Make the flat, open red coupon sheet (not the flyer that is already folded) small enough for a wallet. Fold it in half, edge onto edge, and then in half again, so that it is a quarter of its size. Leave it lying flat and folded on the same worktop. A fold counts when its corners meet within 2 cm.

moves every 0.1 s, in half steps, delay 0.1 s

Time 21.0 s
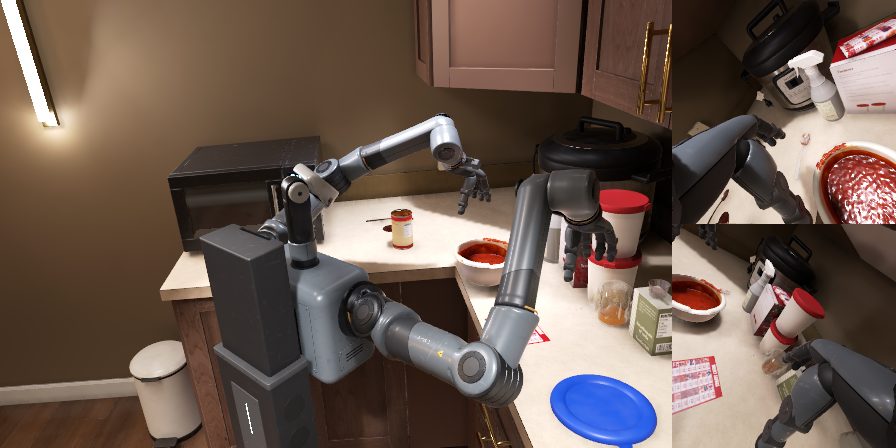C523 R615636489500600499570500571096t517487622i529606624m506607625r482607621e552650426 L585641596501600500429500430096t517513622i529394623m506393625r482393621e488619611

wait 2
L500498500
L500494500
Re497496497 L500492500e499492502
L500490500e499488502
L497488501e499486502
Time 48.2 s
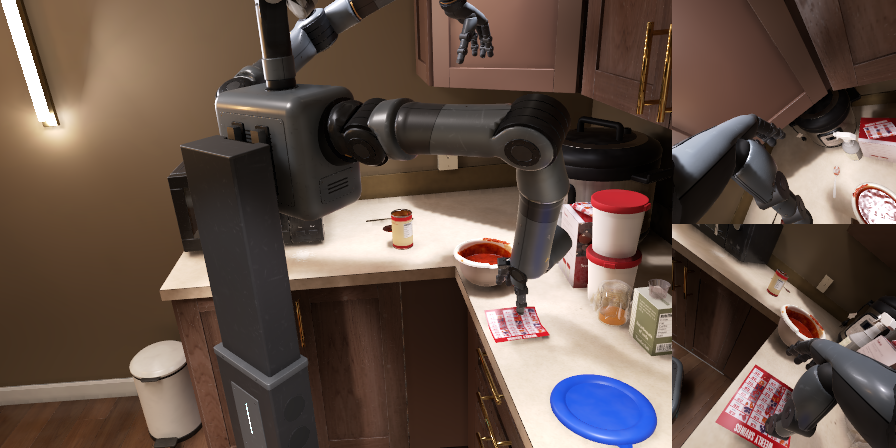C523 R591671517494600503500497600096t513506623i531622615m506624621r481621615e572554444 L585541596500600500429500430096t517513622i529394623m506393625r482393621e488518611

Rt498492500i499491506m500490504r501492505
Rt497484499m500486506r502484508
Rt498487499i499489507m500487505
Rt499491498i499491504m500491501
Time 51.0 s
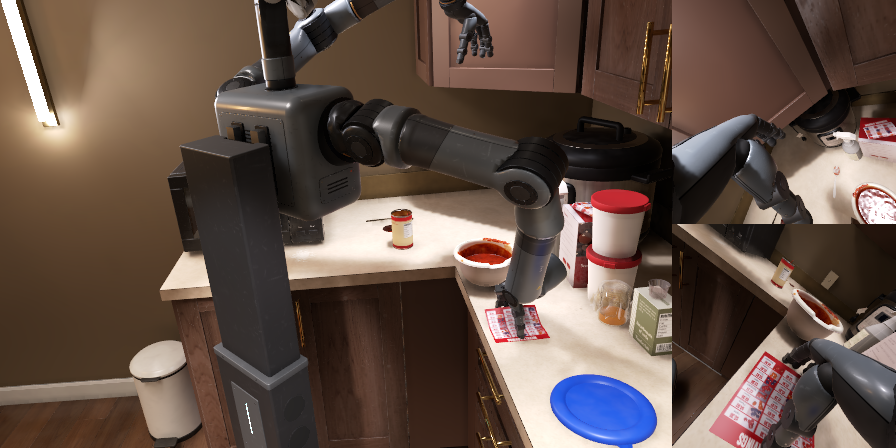C523 R592688522495600506499494600096t511488621i529605624m506611624r482610620e574572448 L585541596501600500429500430096t517513622i529394623m506393625r482393621e488518611

hold
hold
hold
Rt503520502
hold
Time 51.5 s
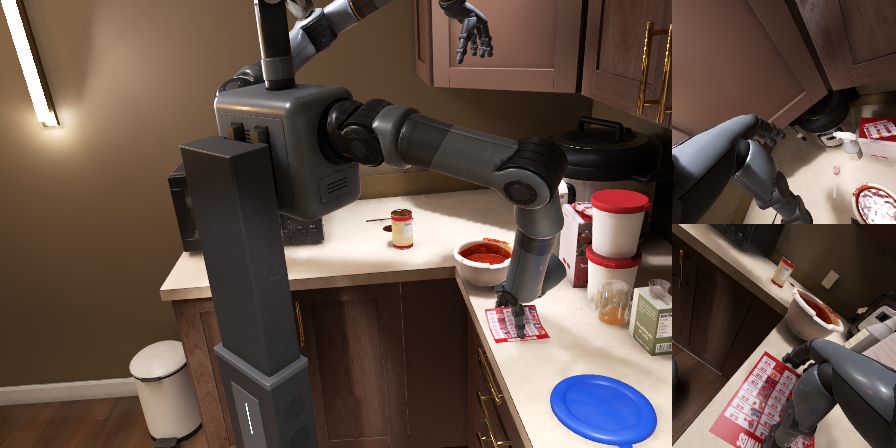C523 R592688522495600505499495600096t511488621i529605624m506611624r482610620e574572449 L585541596501600500429500430096t517513622i529394623m506393625r482393621e488518611

R498504499504498501500t503522502
Rt504526499
Rt506529497
Rt506528495
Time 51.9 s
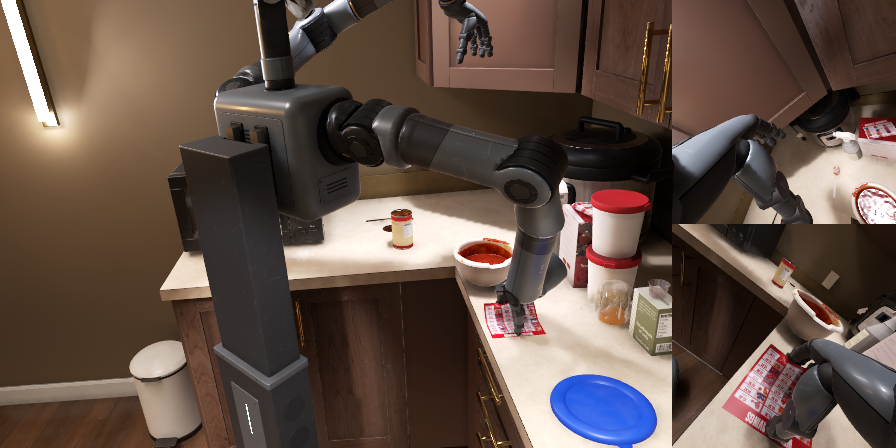C523 R592688522495600505498494600084t513508623i529605624m506611624r482610620e574571449 L585541596501600500429500430096t517513622i529394623m506393625r482393621e488518611

Rt503513497
Rt498490502
Rt496480504
Rt495476504
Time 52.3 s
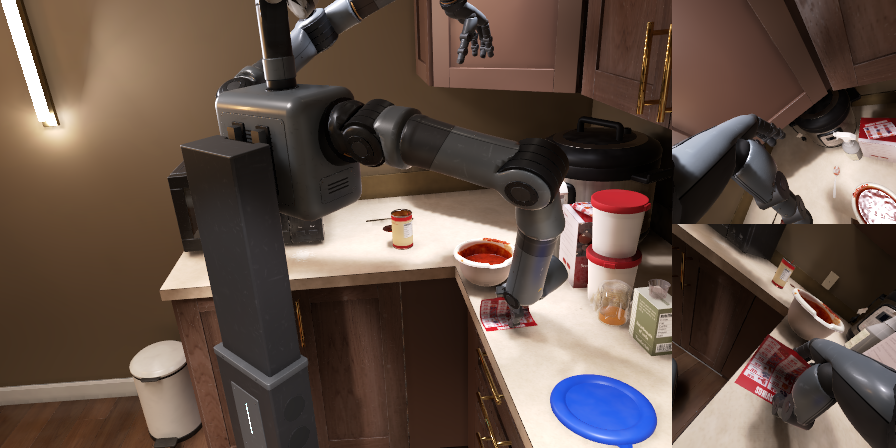C523 R592689522494600507498493600061t518530620i529605624m506611624r482610620e574572449 L586541596500600500429500430096t517513622i529394623m506393625r482393621e488518611

R501504498t495472501
Rt496474500
Rt497480499
Rt499492499
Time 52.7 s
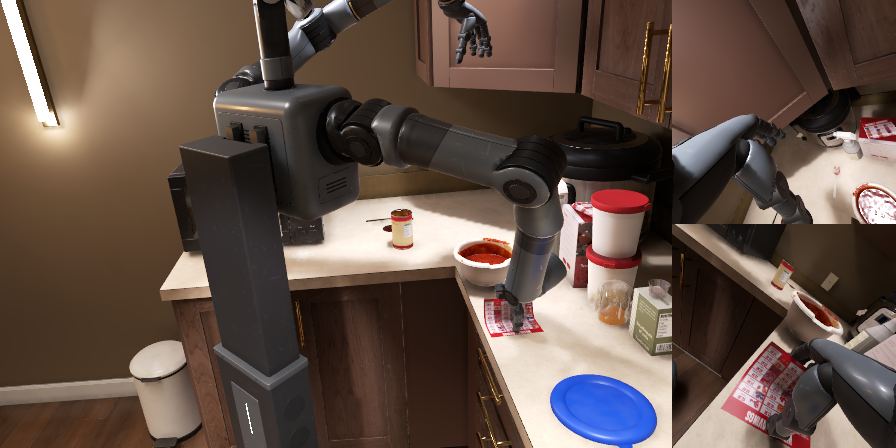C523 R591688523495600506498493600088t512503623i529605624m506611624r482610620e574571449 L585541596501600500429500430096t517513622i529394623m506393625r482393621e488518611

Rt500501500 L503500499
Rt500501500
Rt500499500
hold
